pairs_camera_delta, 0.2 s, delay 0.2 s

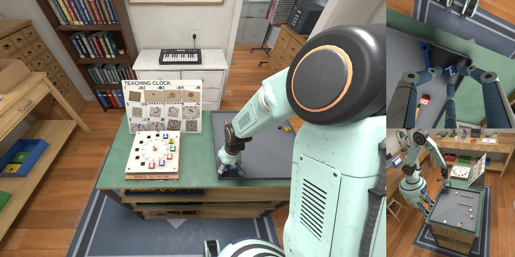R 151 176 701, 0 64 77, -99 -12 10, 39, tips 0 -27 147, 23 14 146, -24 13 146. Base. Head 0 50. Camera 702, 0 -64 -77

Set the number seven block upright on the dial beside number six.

position x=+0 y=+7 z=+8 rotation rx=+0.1 ry=-0.1 rz=-0.3 grip=+1 index index_x=+0 index_y=+0 index_z=+0 middle middle_x=+0 middle_y=+1 middle_z=+0 | head pan=+0.1 tilt=+0.0
